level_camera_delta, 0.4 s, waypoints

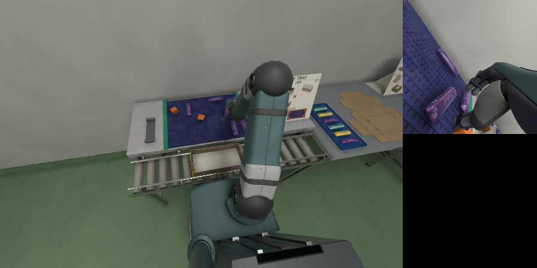R 199 671 661, 22 89 39, -19 -36 92, 50, tips 15 14 124, 21 79 125, 4 80 125. Base. Head -7 56. Camera 1610, 0 83 56, 100 0 0

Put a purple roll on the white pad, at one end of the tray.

R515513531516502497499t500500500 B500500500
